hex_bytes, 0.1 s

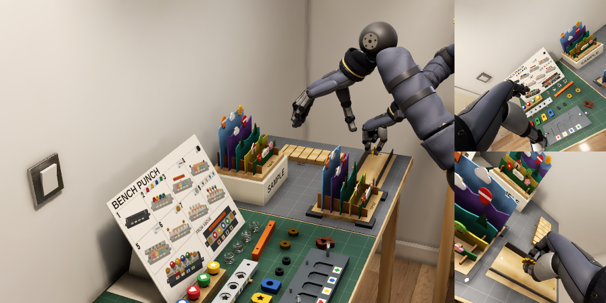R 434 825 1706, -2 100 1, -89 -2 45, 0, tips 15 36 124, 16 55 125, 7 44 68, -10 41 60, -21 40 54. L 194 498 1178, 0 100 0, 89 0 -45, 96, tips 15 12 123, 21 -106 124, 4 -106 125, -13 -107 122, -28 -104 102. Base. Camera 929, -2 43 90, 100 4 0

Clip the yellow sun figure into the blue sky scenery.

8C08747687F27F280BFFF8008008008008008008008017F380180C7EA800800800800800800800800800000800800800800800800800800800800800800800800800800800800
